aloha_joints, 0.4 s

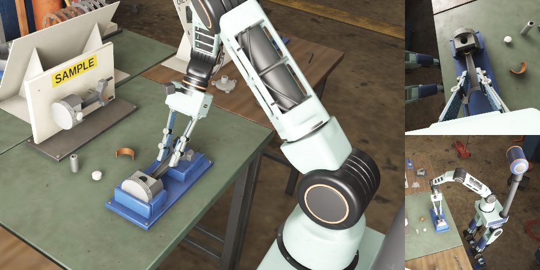R joints 5 45 -38 102 52 73 22, 451 -136 83, 1 49 -87, 100 -2 0, 23. Torso joints 401. Base. Camera -18 589 788, 38 -71 -59, -85 -52 9
[0.082, 0.794, -0.672, 1.778, 0.912, 1.280, 0.378, 0.17, 0.401, 0.000, 0.000, 0.000]

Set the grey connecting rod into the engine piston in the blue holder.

[0.117, 0.815, -0.650, 1.763, 0.929, 1.311, 0.356, 0.00, 0.401, 0.000, 0.000, 0.000]
